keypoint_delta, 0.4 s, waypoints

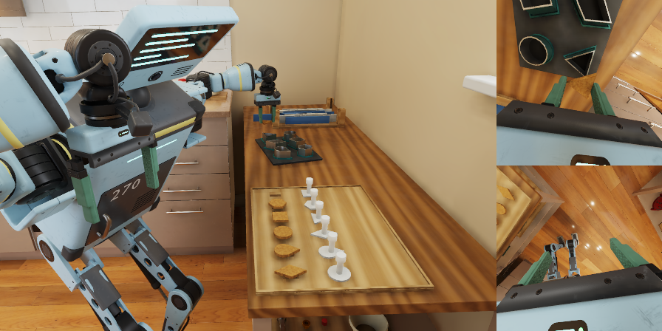R -199 253 470, 0 100 0, -50 0 -87, 110. L 76 440 1521, -1 100 1, -98 0 -22, 47. Base. Camera 549, -1 40 92, 100 2 0

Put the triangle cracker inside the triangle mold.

R500501500 L511527478506500501497499498 B501500500
